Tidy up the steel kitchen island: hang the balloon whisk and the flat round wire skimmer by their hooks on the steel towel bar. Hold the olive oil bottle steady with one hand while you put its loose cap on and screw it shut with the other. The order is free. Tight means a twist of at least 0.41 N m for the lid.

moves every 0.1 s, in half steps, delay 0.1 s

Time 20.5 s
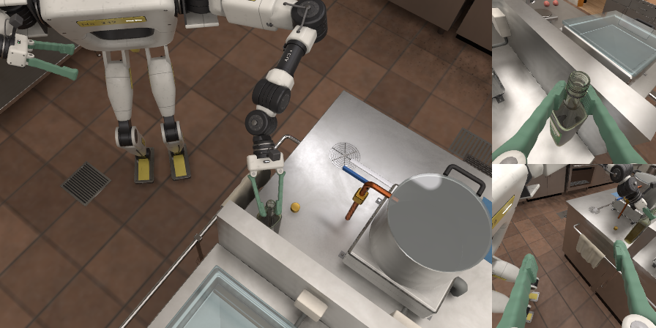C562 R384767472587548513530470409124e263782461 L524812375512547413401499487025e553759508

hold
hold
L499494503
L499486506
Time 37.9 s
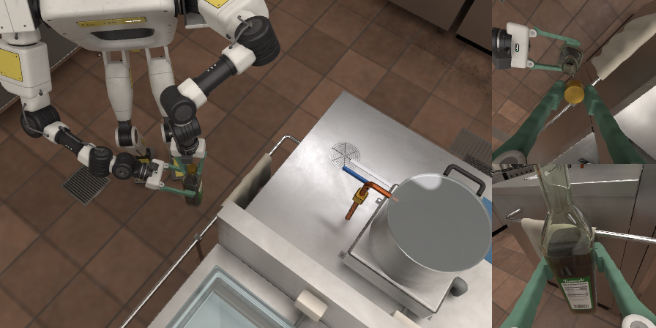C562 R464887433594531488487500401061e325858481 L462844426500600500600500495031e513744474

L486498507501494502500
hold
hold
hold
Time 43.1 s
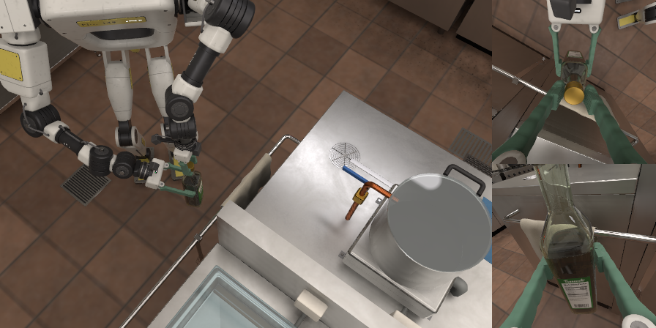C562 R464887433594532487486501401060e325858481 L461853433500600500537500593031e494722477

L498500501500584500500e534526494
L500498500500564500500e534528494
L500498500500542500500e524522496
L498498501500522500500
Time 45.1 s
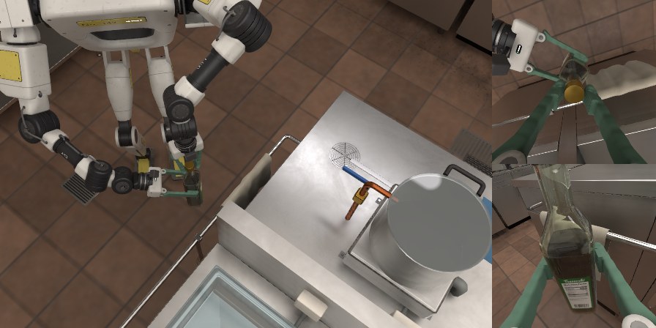C562 R464887434594531511511500401060e330848469 L461853433500600500591500541031e505732475

hold
hold
L498498501500502500514
hold
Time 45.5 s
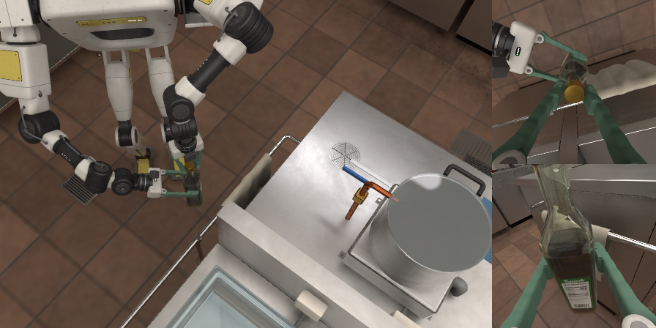C562 R464887434594531512513500401060e331847467 L461853433500600500591500541030e506734475

hold
hold
hold
L501500502
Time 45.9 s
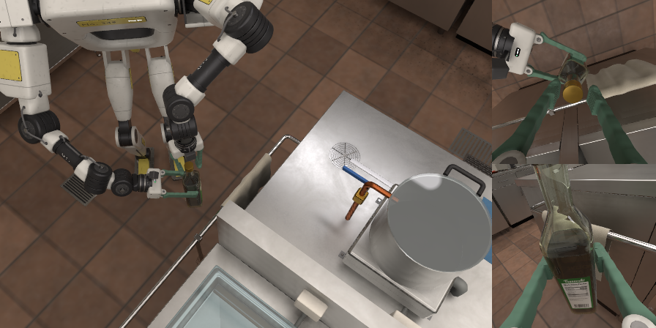C562 R463887433594531513513500401060e331846467 L461853433500600500592500540044e506733475

L501500502500496500500
L500500500500486500500
L500500500500470500500
L500500500500450500500
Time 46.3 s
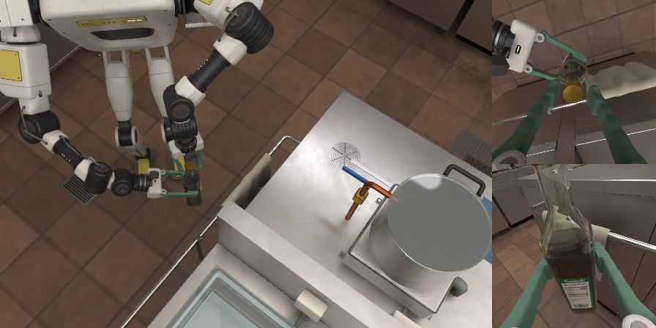C562 R464887434594531513513500401060e331846467 L461853433500600500589500546044e507734475

L498500501500430500500e520532494
L498498501500414500500
L501500502500404500500
R500496500 L500500500502402499500
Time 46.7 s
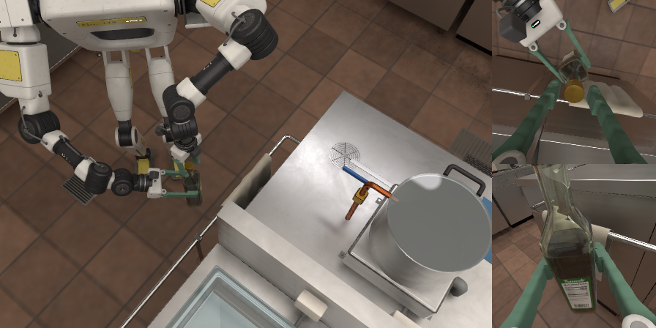C562 R464887434594531513513500401060e331846467 L461853433500600500551500586044e510739474

L498500501502402499500
L498500501500402500500
L500498500499402498500
L501500502500408500500e506514498
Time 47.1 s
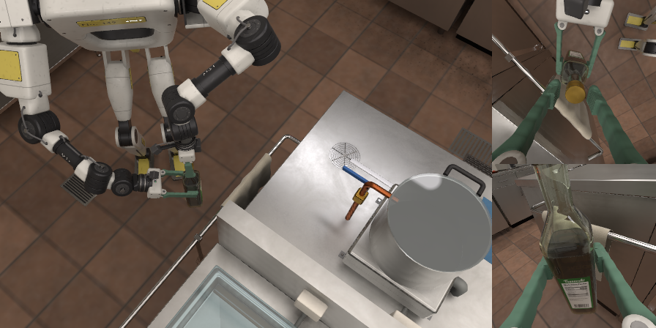C562 R464887433594531513513500401060e331846467 L461853433500600500480500598044e513744474

L498500501500412500500e500500500
L498500501500408500500
L498498501500404500500
L501500502500402500500
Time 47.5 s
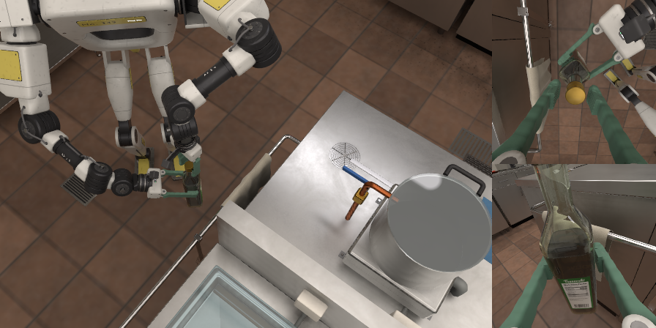C562 R464887433594531513513500401060e331846467 L461853433500600500423500563044e514746473

L500500500499402498500e502516496
L500500500500400500500
L498500501500402500500e504508499
L500498500500412500500e494486502
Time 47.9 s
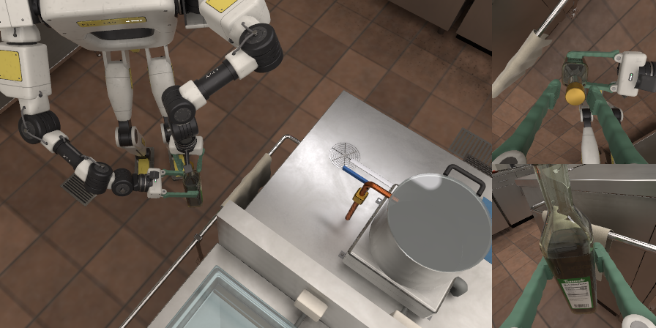C562 R464887434594531513513500401060e331846467 L461853433499600500400499495044e516750473

L500498500502424499500e488478501
L498498501500446500500
L498500501500466500500
L501504502500484500500
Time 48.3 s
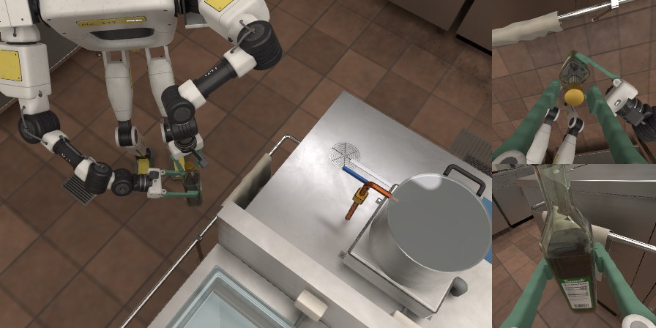C562 R464887433594531513513500401060e331846467 L461853433500600500414500448044e515748473

L501504502
L499506503
L498508501
L498508501
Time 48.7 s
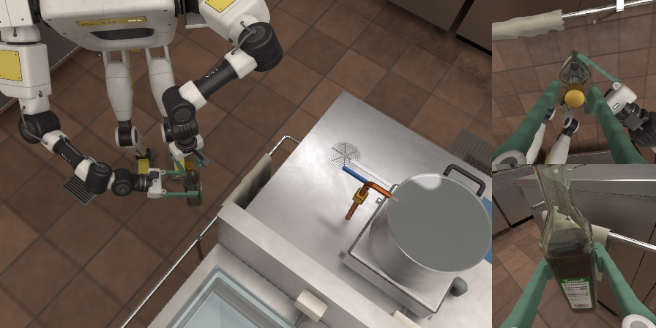C562 R464887434594531513513500401060e331846467 L461854433500600500417500445044e515749473

L498506501
hold
hold
L500498500500500500460
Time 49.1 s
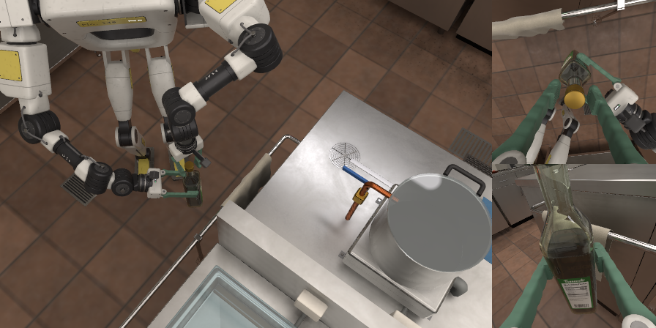C562 R464887433594531513513500401060e331846467 L461856433500600500417500445044e515750472

L500498500500500500460
L500500500500500500460
L500500500500500500460
L501500502500500500466
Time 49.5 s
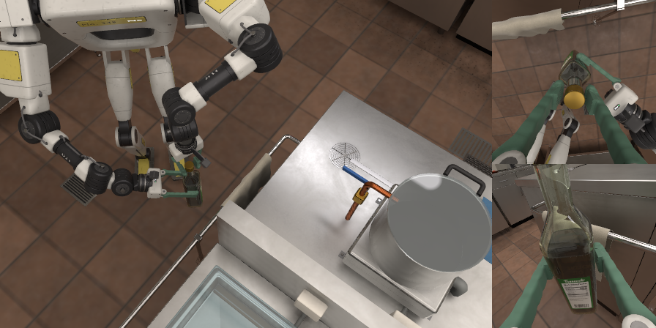C562 R464887434594531513513500401060e331846467 L461856433500600500417500445029e515750472

hold
hold
L498496501
hold
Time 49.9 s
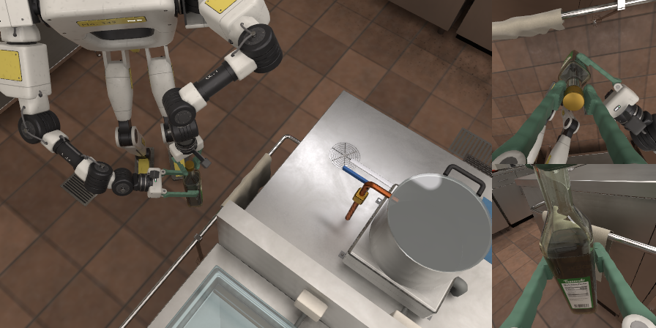C562 R464887434594531513514500401060e331846467 L461856433500600500417500445027e515750472

hold
L501494502500506500500
L501494502500516500500e494488502
L501494502502532499500
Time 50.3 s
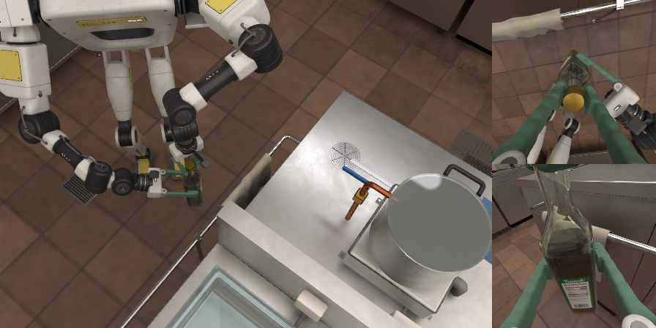C562 R464887433594531512513499401060e331846467 L461856433499600500415499447027e515751473

L498494501501546497500
L500494500499558498500
L500494500500564500500
L501492502500568500500
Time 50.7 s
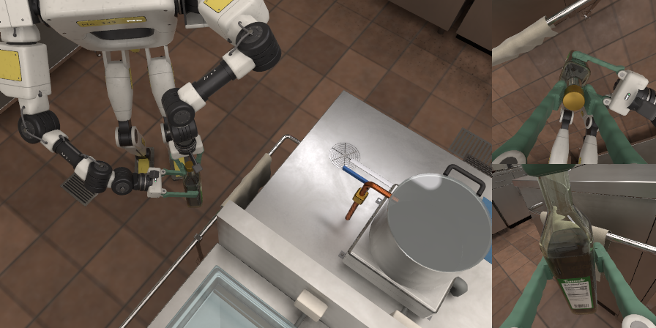C562 R464887433594531511511500401060e331847468 L461856433500600500403500478026e514748472

L501492502500570500500e491478504
L501492502500570500500e492474506
L500492500500568500500
L498492501500562500500
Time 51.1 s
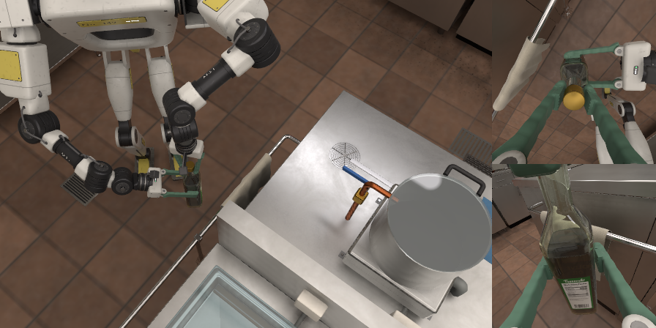C562 R464887433594531511511500401060e330847468 L461856433500600500403500526026e513746473

L500492500500554500500
R499500503500496500500 L500492500500540500500
L500492500500524500500
L500494500498512501500
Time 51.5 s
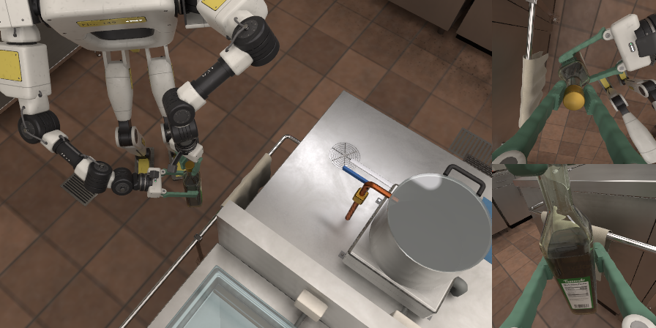C562 R464887433594531512512500401060e331847467 L461856433500600501417500556026e512744473

hold
L501494502500504500500
hold
R498500501499496498540
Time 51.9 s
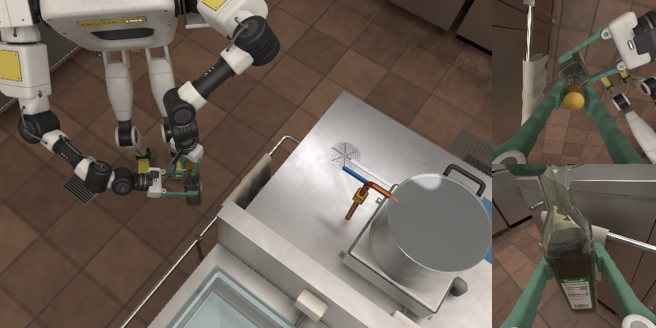C562 R464887433594531512512501401060e331847467 L461856433499600500419499558026e512744473

R498500501500496500540
R498500501500498500540
R500498500499498498535
hold
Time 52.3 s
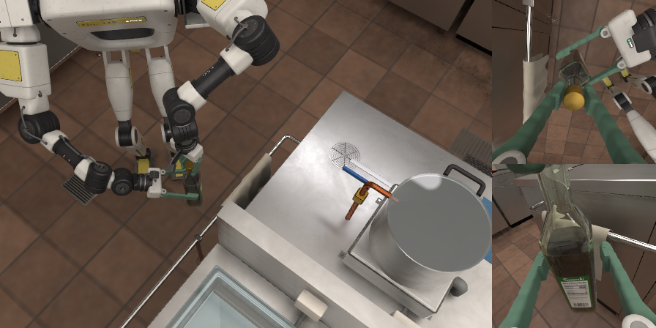C562 R464887433594531512513500401091e331846467 L461856433500600500420500560026e512743473

L498494501
hold
hold
hold
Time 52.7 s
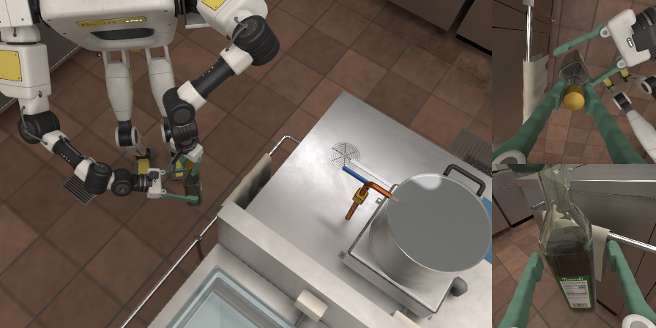C562 R463887433594531513514500401105e331846467 L461856433500600500420500559026e512743473

R493498500
R483496499
R463494496
R448492494 L500494500
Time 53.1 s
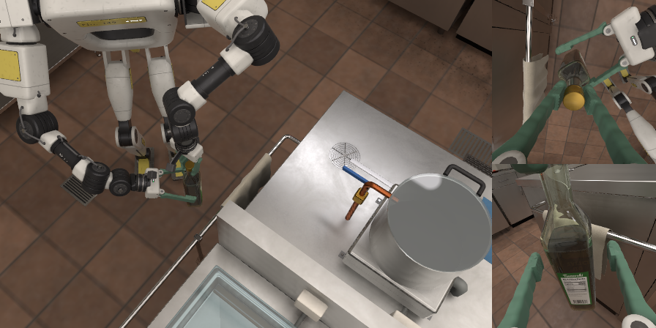C562 R461887433594531513514500401105e329846467 L461856433500600500420500559026e512743473

R435490493 L500486500497500499500
R428488493 L500476500496498501500
R431488493 L505456497493496504500
R441490494 L511432495490494507500
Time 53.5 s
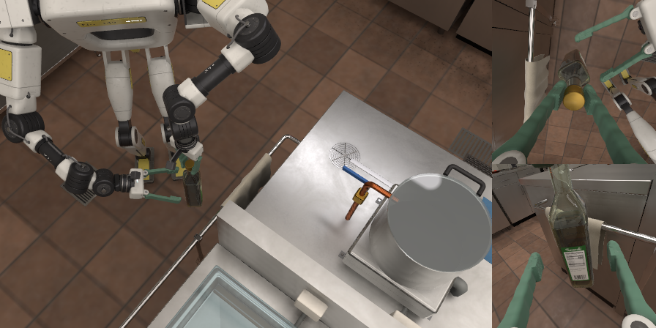C562 R447884431594531513513500401105e317846467 L461853433499600498419501559026e513742474

R459494496 L522414493488492508500e542456549
R474496498e486502504 L530408492488490508500
R490498499e498504504 L538408489487488506500e554482553
L544410487487486506500e553490551
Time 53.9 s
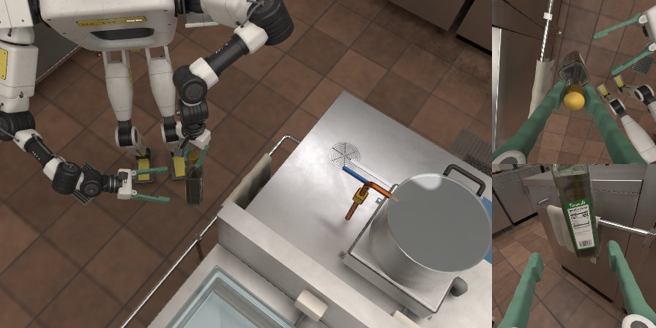C562 R439883430594531513513500401105e310846468 L466836431494599490415500553026e521735484

L549414484487484506500e546482554
L553416482489484505500e537478552
R498500501 L555420482489484505500e532480551
L559420480489484505500e529480550
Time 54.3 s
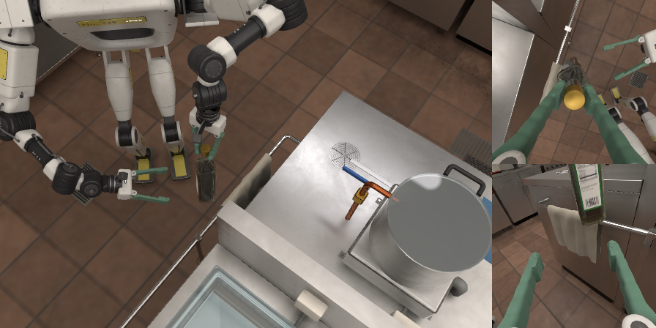C562 R439883430594531513514500401105e310846469 L477818427491598480410501543026e532732495

L563426479488482503500e526484545
L567428474487480502500e523488542
L569436473487478502500e520492537
L572442471488476503500e521494534
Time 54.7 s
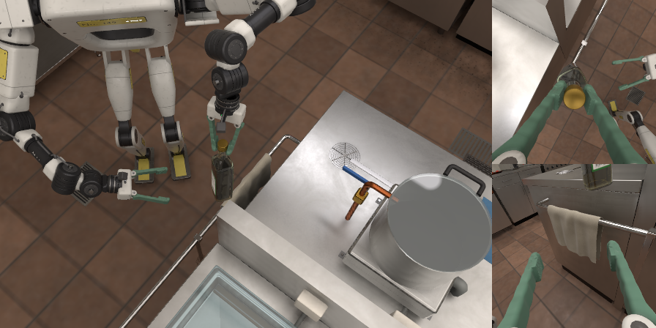C562 R439883430594531513514500401105e310846469 L491804423492595471405501530026e537729504

L577448468485474503500e518496531
L582456464484474501500e517502525
L585470462486472500500e514506517
L583480459486470500500e512508511
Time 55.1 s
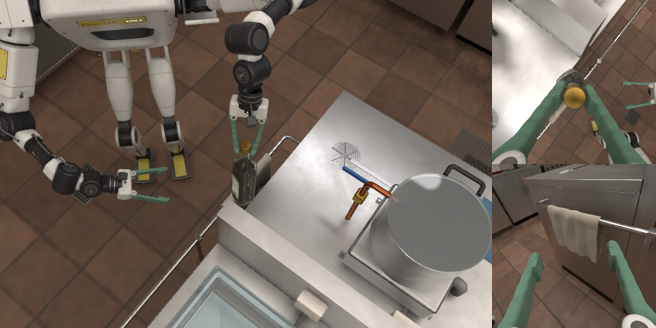C562 R439883430594531513514500401105e310846469 L508794415496592461401501512026e541729510

L574494460486470500500e512512507
L563502465487474499500e511516502
L545504477490482499500e508512502
L524502486493490500500
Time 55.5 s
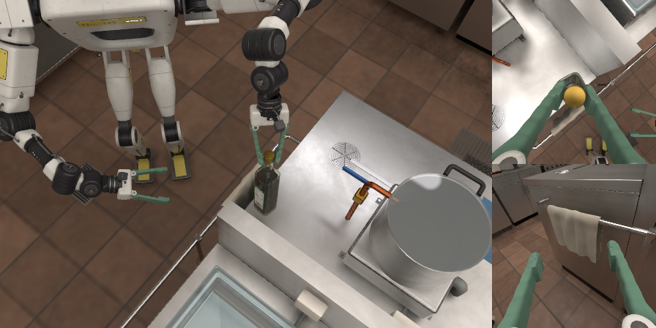C562 R439883430594531513514500401105e310846469 L524794407505589454400501491026e543731511

L508498494
L500496500497498499500
L498494501
hold
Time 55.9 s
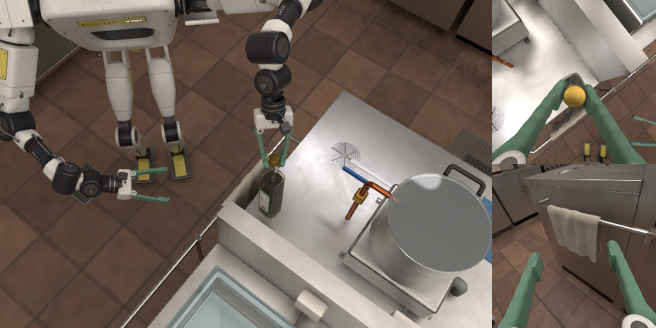C562 R439883430594531513514500401105e310846469 L526795406507588453401501488026e544732511

hold
L499496496
L498498487502500499500
L497504473504500499500
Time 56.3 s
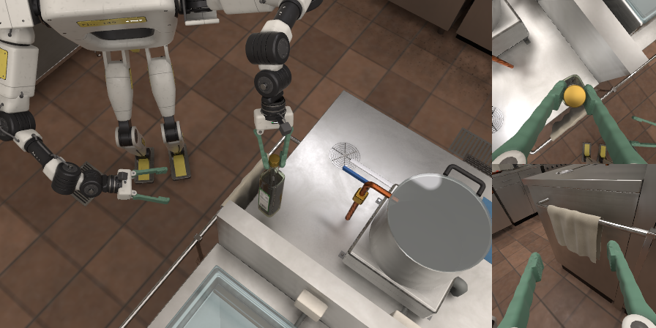C562 R439883430594531513514500401105e310846469 L526795405506588453401501488026e544732511

L497508459507500500500
L499510448508498502500
L500510442510498501500
L500512442509498499500
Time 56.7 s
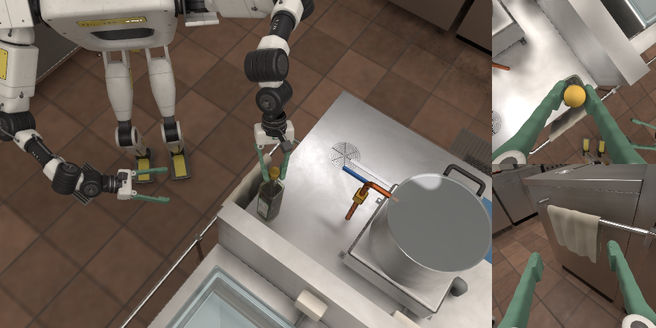C562 R439883430594531513514500401105e310846469 L526798395505591459401500487026e536731500

L499512448507500500500
L500512457504500499500
L500514464503498498500
L501514473502498499500
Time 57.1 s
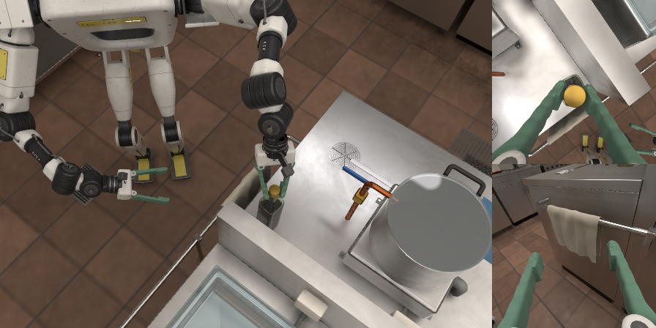C562 R439883430594531513514500401105e310846469 L526802384505593465401500487026e523733486

L498514482500500500500
L500510493
L502508499
L501502502
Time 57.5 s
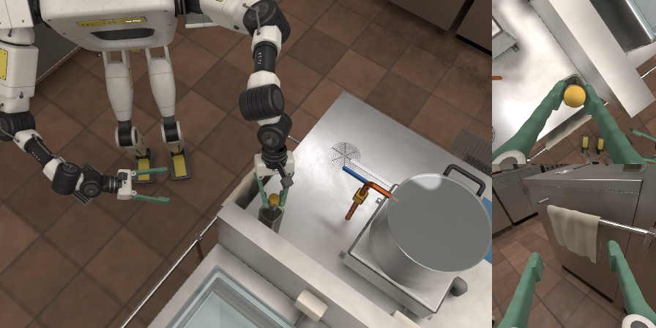C562 R439883430594531513514500401105e310846469 L526806381505594465401501487026e519736481

L499502503
hold
R500500500
hold
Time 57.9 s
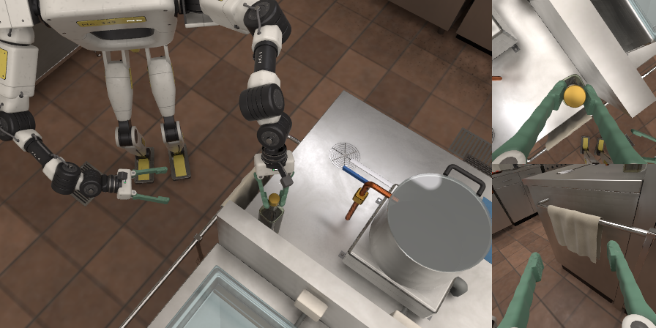C562 R439883430594531513514500401105e310846469 L526806381505593465401501487026e520737481

hold
L499506498503500501529
hold
hold
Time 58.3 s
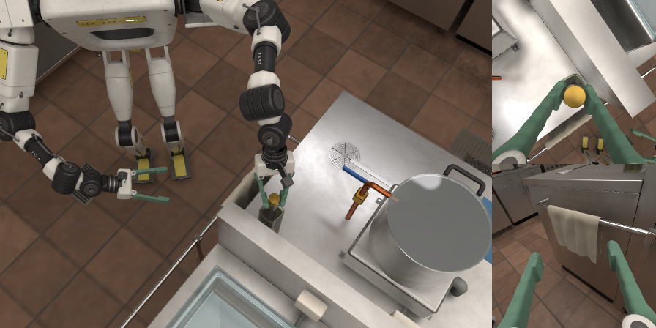C562 R439883430594531513514500401105e310846469 L526807381505594465401500487030e519737481

hold
L501500502
hold
hold
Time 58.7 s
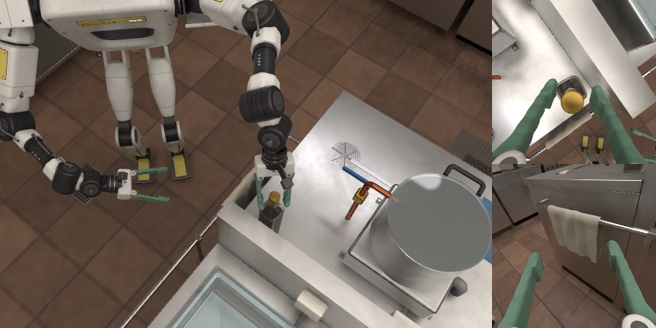C562 R439883430594531513514500401105e310846469 L526807381505594466401501487055e518737480

hold
hold
hold
hold
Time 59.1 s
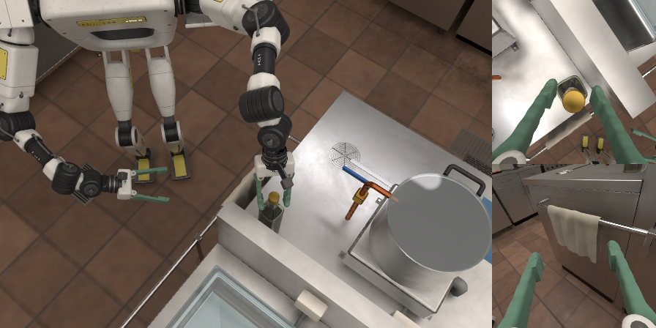C562 R439883430594531513514500401105e310846469 L526807381505594466401501487055e518737480

L499492503
L501482504
L501468509
L504456514
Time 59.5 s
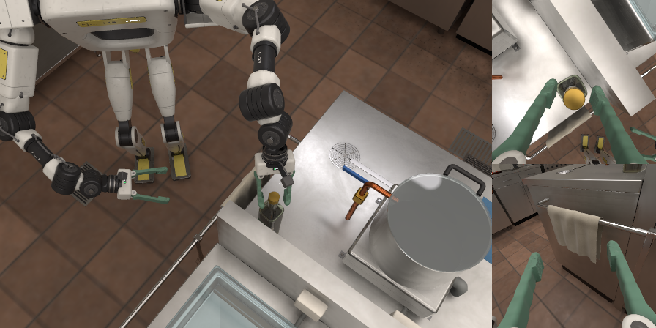C562 R439883430594531513514500401105e310846469 L526805381505594466401501487055e518736481

L520454523496498498500
L540462531493496497500
L567478542491494497500e564484563
L585490549489492495497
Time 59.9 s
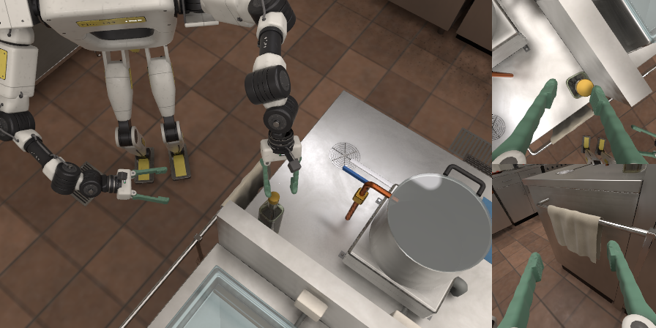C562 R439883430594531513514500401105e310846469 L532796387507592463401502485055e523732487

L595498552487490494500
L597500551486490493495e584530579
L598502550486490493500
L600504549486490493500
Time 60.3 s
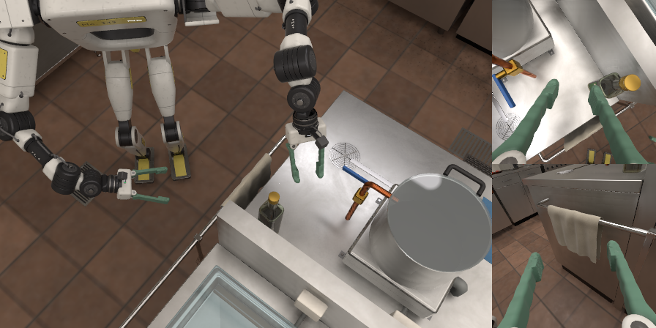C562 R439883430594531513514500401105e310846469 L552795398515588454403505478050e540733503

L600506549486490493500e562546574
L600508549486490493496e558558569
L602512545485490496500e552562566
L603514542485488496497e544564562
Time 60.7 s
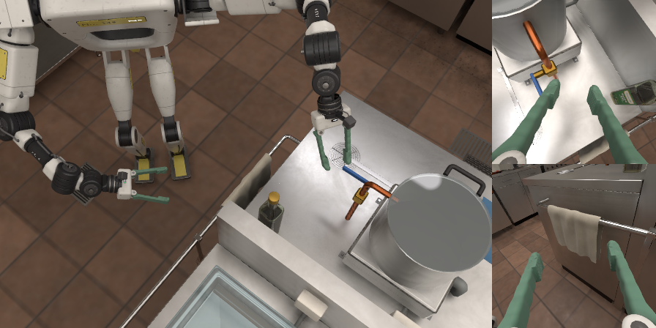C562 R439883430594531513514500401105e310846469 L574797408522581446405506470046e553743519

L603522539484486494500e538568561
L602528533484486494495e531562557
L600536527482482495500e524560551
L598542521482478495494
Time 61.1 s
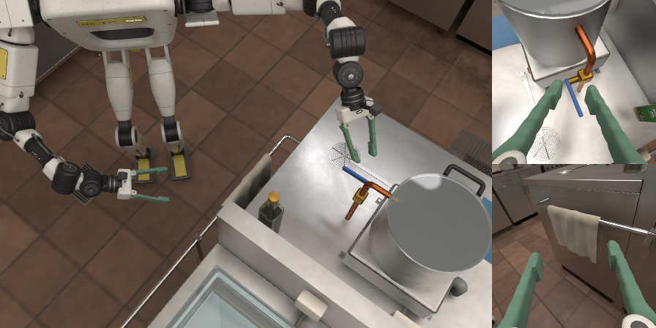C562 R439883430594531513514500401105e310846469 L596802416531574440409505460038e561757532

L599548515481476493500
L598550514480474492500
L600546520479472490500
L599538525479470487500
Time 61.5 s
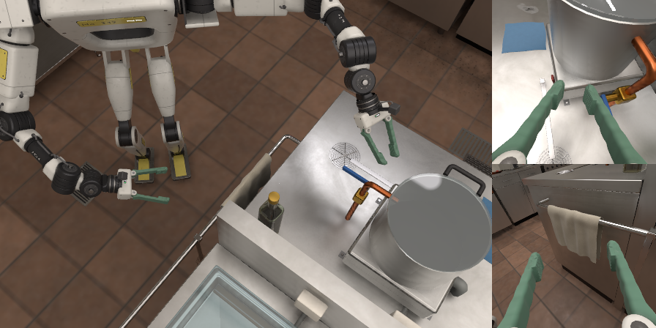C562 R439883430594531513514500401105e310846469 L617812420545564438418503443032e564767539

L591530528482472488500
L577520525483478489500
L555512521487484492500
L532508512491490494500
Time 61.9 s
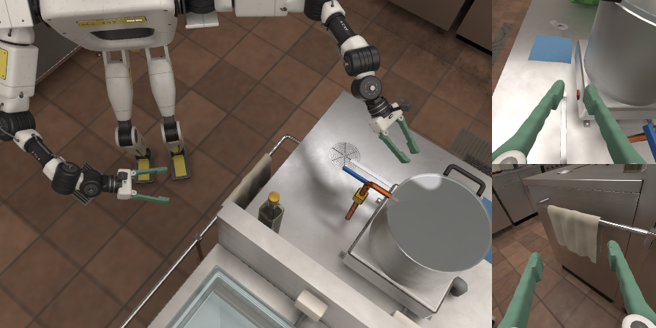C562 R439883430594531513514500401105e310846469 L636818426561553441430501429032e565772544

L513502506
L504500502
hold
hold
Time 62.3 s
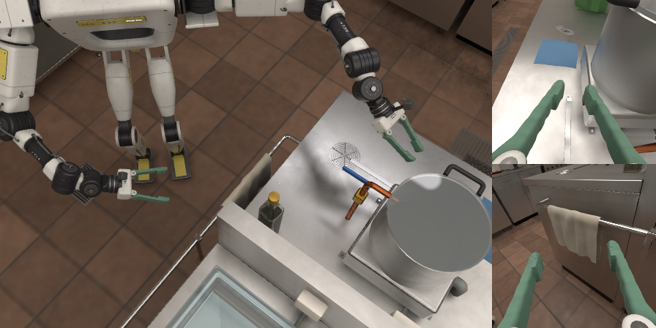C562 R439883430594531513514500401105e310846469 L639818427564550441432500427032e566774545

hold
hold
L499500498
hold
L501500497
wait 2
